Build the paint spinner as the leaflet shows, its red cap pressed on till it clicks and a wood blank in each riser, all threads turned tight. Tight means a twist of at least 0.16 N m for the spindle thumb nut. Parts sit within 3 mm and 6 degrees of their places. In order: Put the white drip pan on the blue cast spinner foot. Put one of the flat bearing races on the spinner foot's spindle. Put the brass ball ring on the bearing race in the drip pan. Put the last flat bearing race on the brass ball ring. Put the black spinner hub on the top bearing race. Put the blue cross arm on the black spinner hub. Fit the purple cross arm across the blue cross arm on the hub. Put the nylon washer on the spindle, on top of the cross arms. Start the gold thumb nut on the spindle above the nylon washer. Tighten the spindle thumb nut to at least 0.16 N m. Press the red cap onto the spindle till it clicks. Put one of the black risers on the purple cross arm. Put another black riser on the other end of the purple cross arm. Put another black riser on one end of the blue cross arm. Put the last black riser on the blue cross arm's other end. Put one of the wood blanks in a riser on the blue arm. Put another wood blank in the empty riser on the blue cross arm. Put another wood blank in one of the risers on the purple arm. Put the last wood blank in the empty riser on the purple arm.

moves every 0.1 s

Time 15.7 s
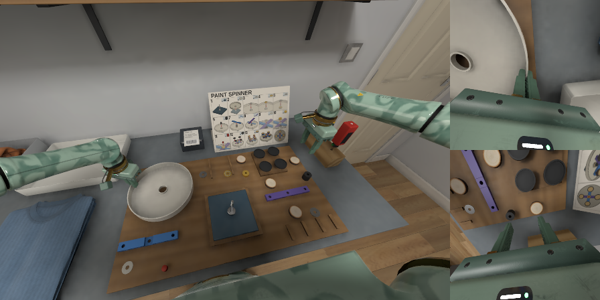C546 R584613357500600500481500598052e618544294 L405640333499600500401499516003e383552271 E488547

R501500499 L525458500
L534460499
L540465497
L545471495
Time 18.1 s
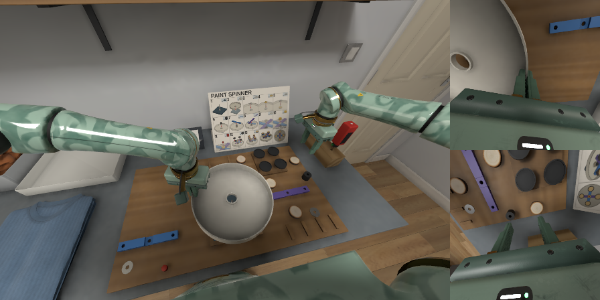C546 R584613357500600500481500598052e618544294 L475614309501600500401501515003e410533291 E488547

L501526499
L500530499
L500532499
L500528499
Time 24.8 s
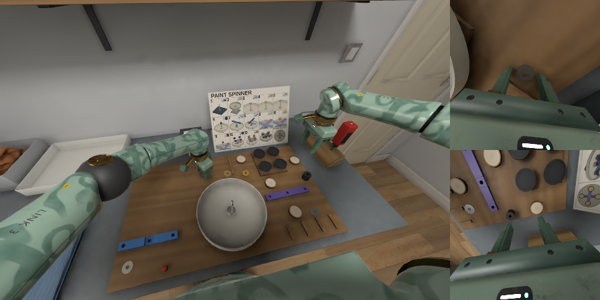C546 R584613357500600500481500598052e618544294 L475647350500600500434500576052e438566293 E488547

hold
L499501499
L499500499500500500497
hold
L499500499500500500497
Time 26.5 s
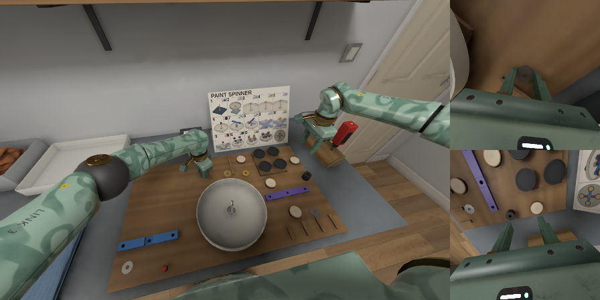C546 R584613357500600500481500598052e618544294 L475647350500600500434500575034e438566293 E488547

L509478493500495500490
L516469486500491500490e487475506
L523464478500488500500
L526463471499486500500
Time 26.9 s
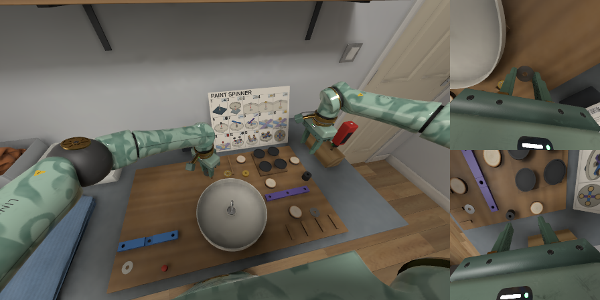C546 R584613357500600500481500598052e618544294 L484633342500600502424499565034e432556295 E488547

L526467466499486500500
L526470463499487500500
L526473461499488500500
L526476458499488500500
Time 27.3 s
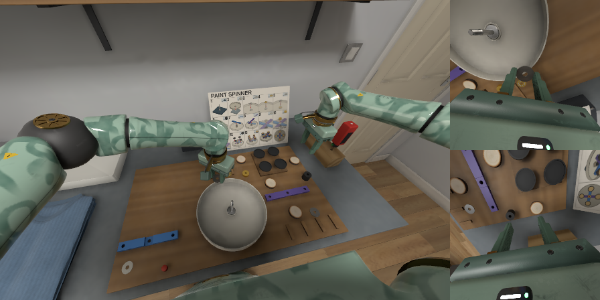C546 R584613357500600500481500598052e618544294 L495620326500600502412499548034e431545297 E488547

L525479457499489500500
L525483457499490500500
L523489459499491500500
L516497469499493500500
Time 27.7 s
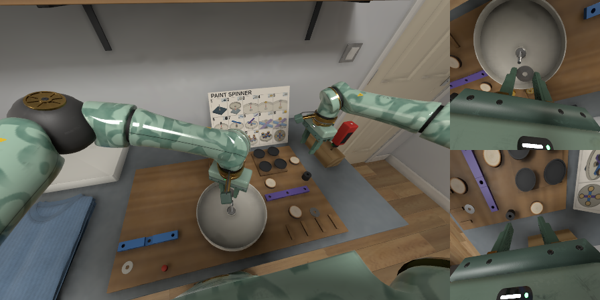C546 R584613357500600500481500598052e617544294 L505615308500600501406499535034e436536297 E488547

L509503481499496500500
L504504491
hold
hold
hold
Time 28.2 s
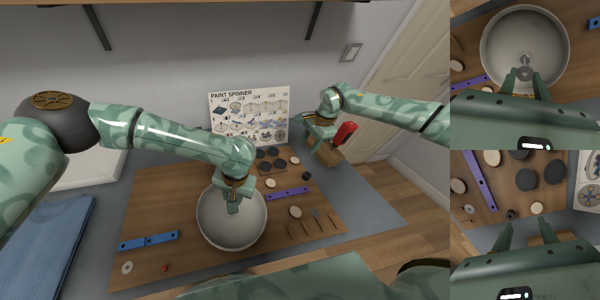C546 R584613357500600500481500598052e618544294 L507616305500600500406500533034e439535297 E488547

L500503500
L500507501501499499500
L500509500
L500509500
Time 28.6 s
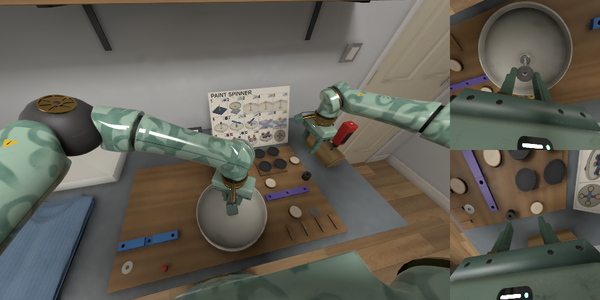C546 R584613357500600500481500598052e618544294 L507619305501600501405500532034e439537297 E488547

L500513500
L500516500
L500513500
L500511499
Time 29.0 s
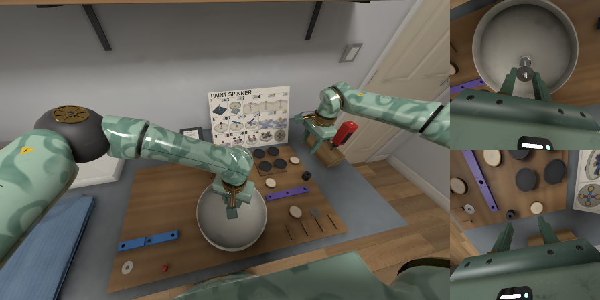C546 R584613357500600500481500598052e618544294 L507625305501600501405500532034e440542297 E488547

L500513499
L500518499
L501523500500501500490
L500526500500500500490
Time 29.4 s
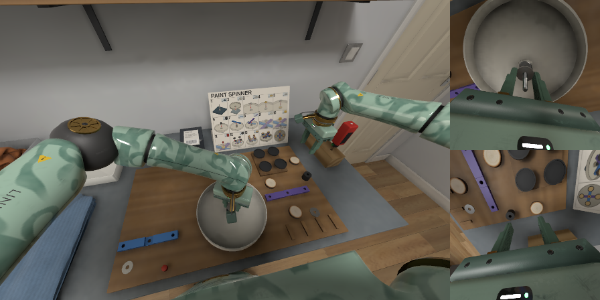C546 R584613357500600500481500598052e618544294 L507633305500600501405500533032e441547297 E488547

L500521499500500499490
L500513499
L500505500
hold
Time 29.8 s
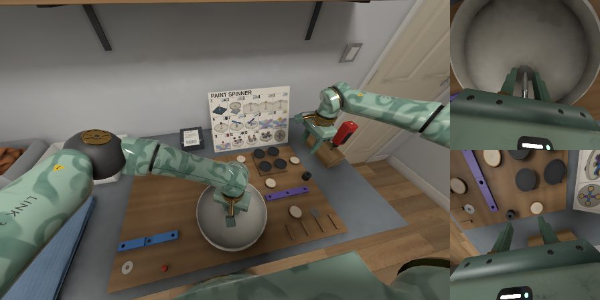C546 R584613357500600500481500598052e618544294 L507639305501600501406501533032e441552296 E488547

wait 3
L501499500
hold
L501499500500500500518
hold
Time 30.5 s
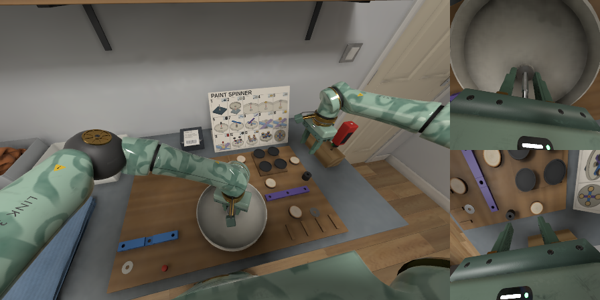C546 R584613357500600500481500598052e618544294 L507639305501600500405501533050e442552296 E488547

hold
hold
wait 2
R490502499 L500487499
R479505498 L499473500
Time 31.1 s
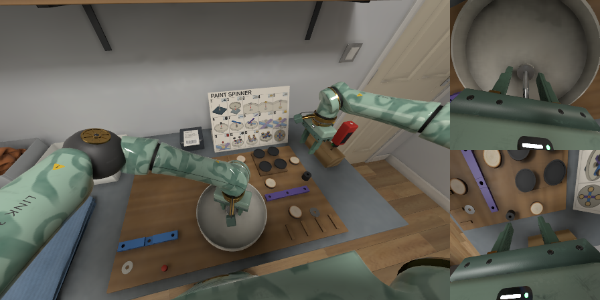C546 R582614357500600500481500598052e617544294 L507637305501600501406501533050e441550297 E488547

R467508497 L499462500
R458511496 L499456500
R453512496 L496458499500501500500
R453513495 L490465498500503500500
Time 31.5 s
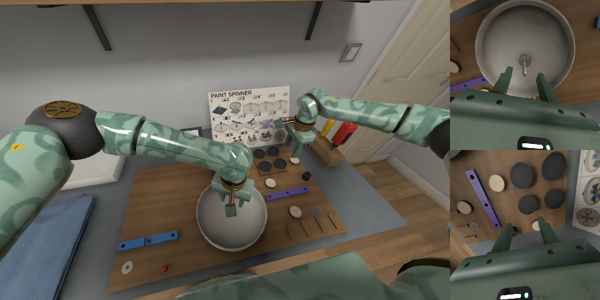C546 R565618356500600500481500598052e610547301 L506619305501600501406501533050e438538297 E488547

R452513495 L475472496499509500500
R452513495 L461479494499514500492
R452513496 L452486493500516500500
R452513496 L448492492500518501500
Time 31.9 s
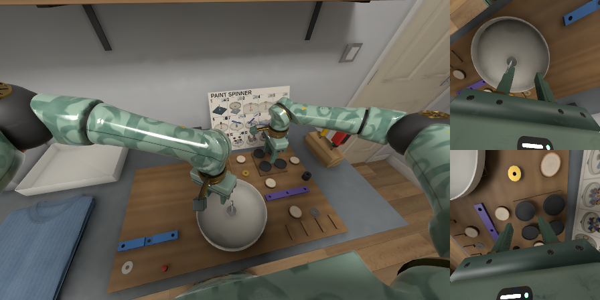C546 R544625354500600500481500598052e598552309 L491609303502600501413501550042e421531295 E488547

R452514495 L447496492499519501500
R453514495 L447498492499518501500
R453515496 L446499492500518501500
R453515496 L446501492500519500500
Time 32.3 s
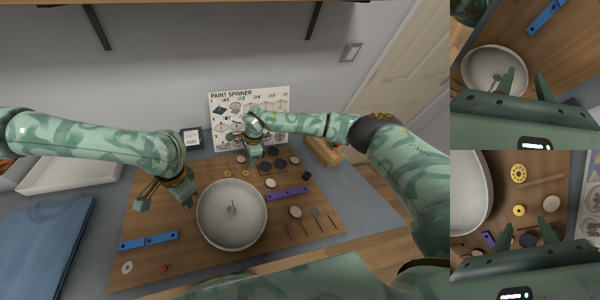C546 R522631352500600499481501598052e582557315 L467608300501600501431500572042e398531285 E488547

R455515496 L447502491499519500500
R459516496 L447503491500518501500
R470514497 L447504492500518501500
R480511497 L447504493500519501500
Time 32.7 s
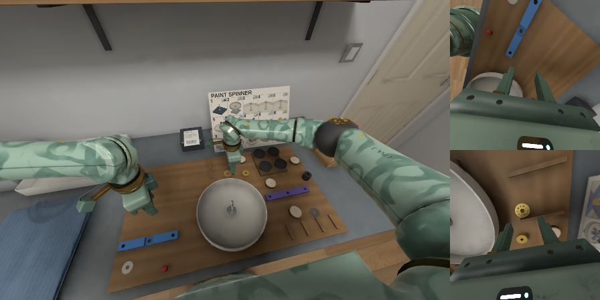C546 R505638350501600499481501598052e566562317 L444609298501600501454500589042e379535268 E488547

R491506499 L449504492500518501500
L452505493500517501500
L462504495500513501500
L474503496500509501500
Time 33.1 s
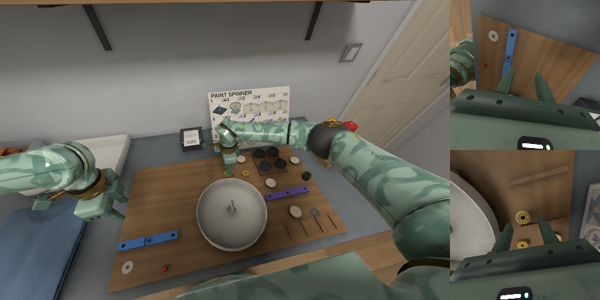C546 R503640350500600500481500598052e564563317 L423611295501600501477499597042e368538250 E488547

L487502498
L496501499
hold
hold
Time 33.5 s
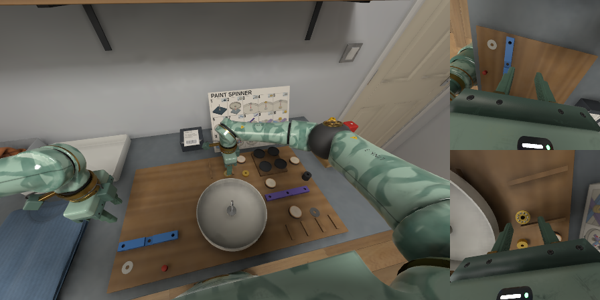C546 R502640350500600500481500598052e564563317 L420611295501600501481499598042e367539247 E488547

R501509497500501500500
R501518495
R501519496
R500516498
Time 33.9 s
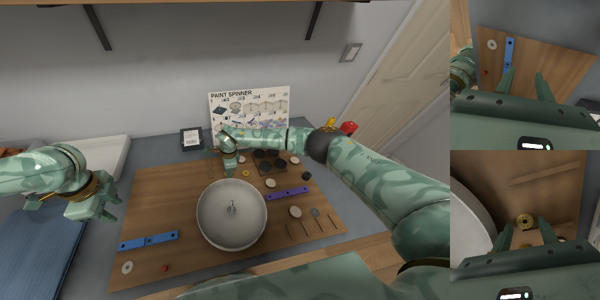C546 R503647349500600500481500598052e563567316 L420611295500600501481499598042e367539247 E488547

R500512499
R500508500
hold
hold
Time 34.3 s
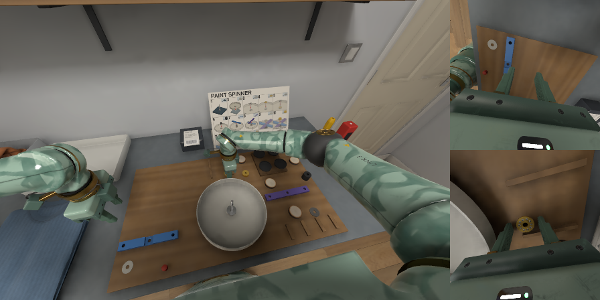C546 R503649349500600500481500598052e562569315 L420611295500600501481499598042e367539247 E488547

hold
R500500500
R500499500
R500498500
R500498500500500500470
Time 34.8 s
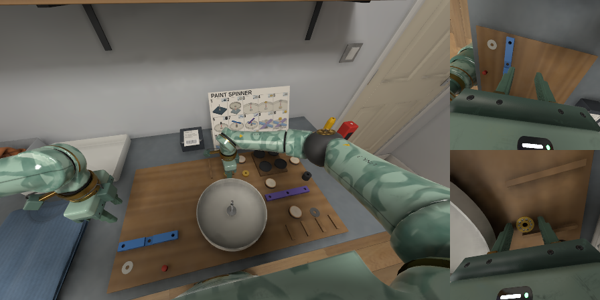C546 R503649349500600500481500598052e562568315 L420611295500600501481499598042e367539247 E488547

hold
hold
hold
hold
hold
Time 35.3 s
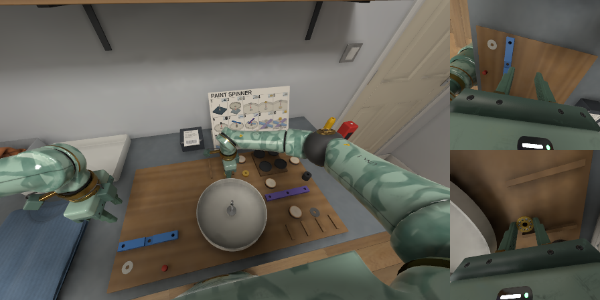C546 R503649349500600500481500598033e562568315 L420611295500600501481499598042e367539247 E488547

R500487499500499500500
R500474498500498500500
R499466493500493500500
R499463487500487500500
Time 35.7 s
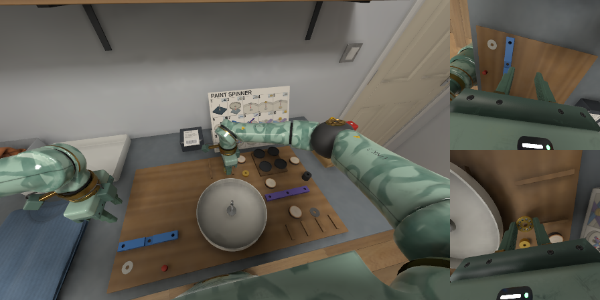C546 R502637347500600501473499596033e565563317 L420611295500600501481499598042e367539247 E488547

R500466483500483500500
R500472479499482500500
R500477474499482499500
R500480471500482499500
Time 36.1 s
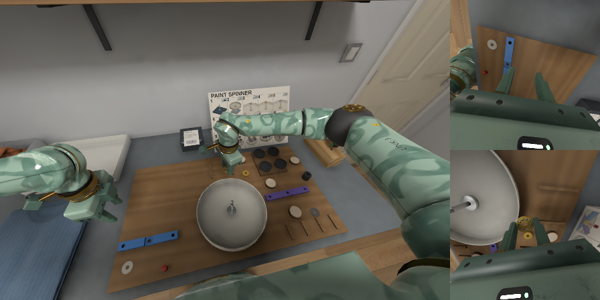C546 R502625337500600501449499586033e571554319 L420611295501600501481499598042e367539247 E488547

R501483468500482499500
R503485465499482500500
R503487462499482500500
R503489458499481499500
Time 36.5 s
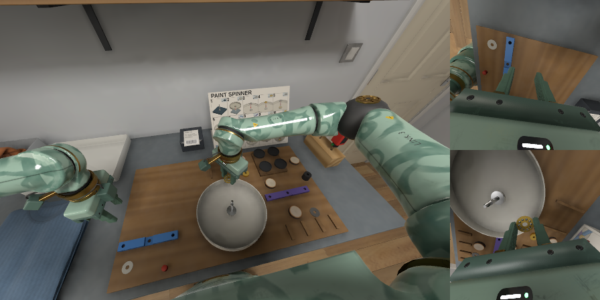C546 R503619322500600501427499568033e574549319 L420611295500600501481499598042e367539247 E488547

R504491456499482499500e503497500
R504494456499483500500
R504498465500487500500
R503502476500492500500
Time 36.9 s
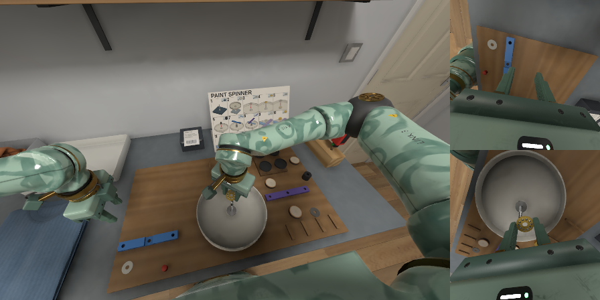C546 R505617305500600501414499551033e575547319 L420611295500600501481499598042e367539247 E488547

R501502488499496500500
R500501496
R500500499
hold
hold
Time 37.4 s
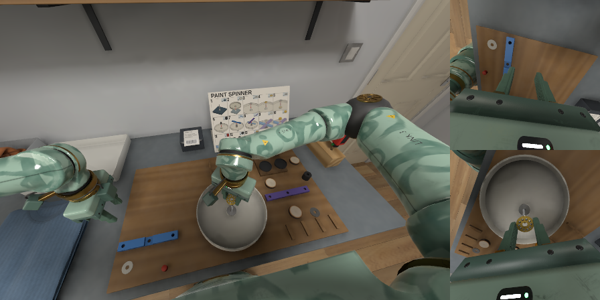C546 R505617303500600500413500549033e575548319 L420611295500600501481499598042e367539247 E488547

R501503500
R502507501499500500500
R501509501
R500510500
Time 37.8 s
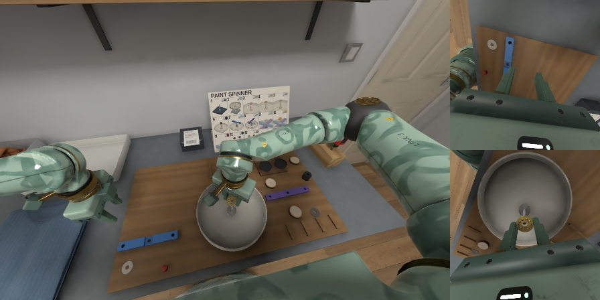C546 R505620303500600499413500549033e575550318 L420611295500600501481499598042e367539247 E488547

R500513499
R500515499
R500513500
R500511500
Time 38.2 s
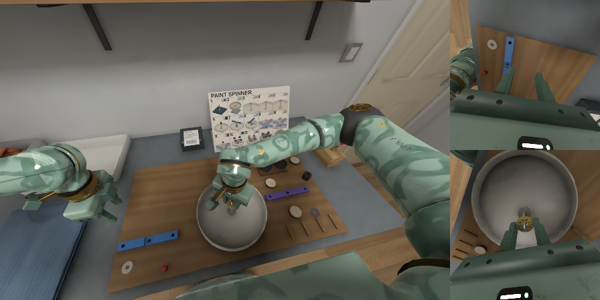C546 R505626303500600499413500549033e575553318 L420611295500600501481499598042e367539247 E488547

R501514499
R501521499
R499527500
R500525500
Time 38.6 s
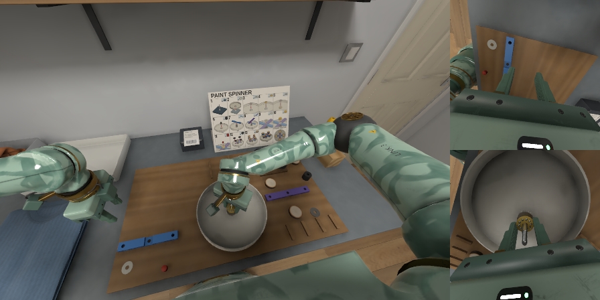C546 R505636303500600499413500549033e574558317 L420611295500600501481499598042e367539247 E488547

R500518500
R499511500
hold
hold
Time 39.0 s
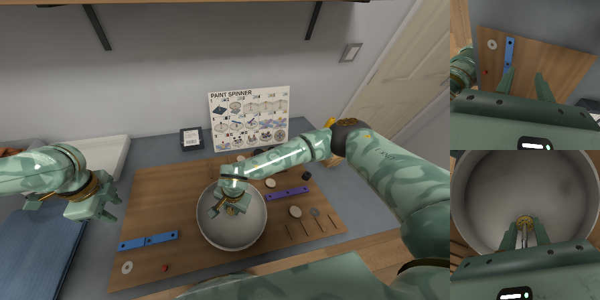C546 R505640303500600499413500549033e573561317 L420611295500600501481499598042e367539247 E488547

R500500500500500500516
hold
hold
R500499499
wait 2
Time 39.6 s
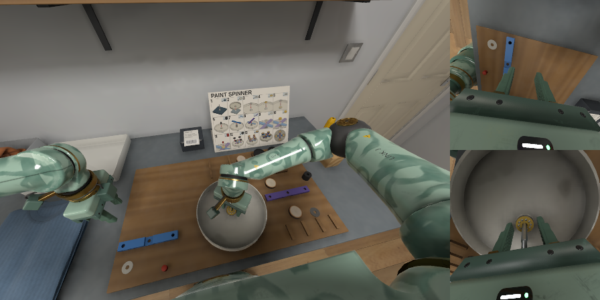C546 R505640303500600499413500549049e573561316 L420611295500600501481499598042e367539247 E488547

hold
hold
R501487499
R501474499
R500463500
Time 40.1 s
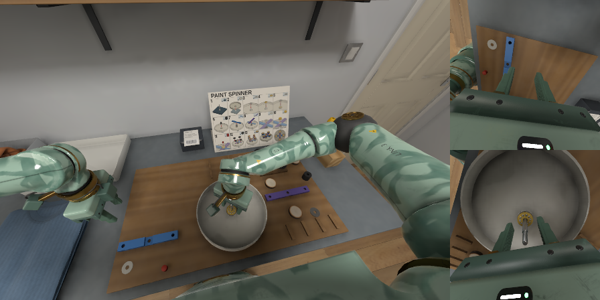C546 R505632303500600499413500549049e574558317 L420611295500600501481499598042e367539247 E488547

R500457499
R504461499e507479502
R510468500500499500500
R524480500500497500500
